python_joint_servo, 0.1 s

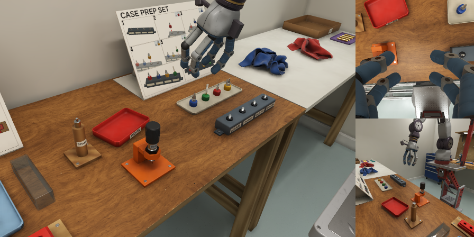R joints -3 19 130 13 17 86, 655 40 240, 25 8 -96, -8 -99 -10, 50, tips 18 -36 146, 18 30 146, -18 30 146, -18 -30 146. Torso joints 554. Camera 272 513 500, 56 -60 -57, -69 -72 8
arm.servo_j([-0.051, 0.329, 2.271, 0.231, 0.289, 1.497])
arm.gripper.move(0.050)
arm.move_thumb(0.018, -0.036, 0.146)
arm.move_index(0.018, 0.030, 0.146)
arm.move_middle(-0.018, 0.030, 0.146)
arm.move_ring(-0.018, -0.030, 0.146)
torso.move(0.554)

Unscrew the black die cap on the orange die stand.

arm.servo_j([-0.151, 0.378, 2.232, 0.140, 0.343, 1.658])
arm.gripper.move(0.056)
arm.move_thumb(0.018, -0.036, 0.147)
arm.move_index(0.018, 0.036, 0.147)
arm.move_middle(-0.018, 0.036, 0.147)
arm.move_ring(-0.018, -0.036, 0.147)
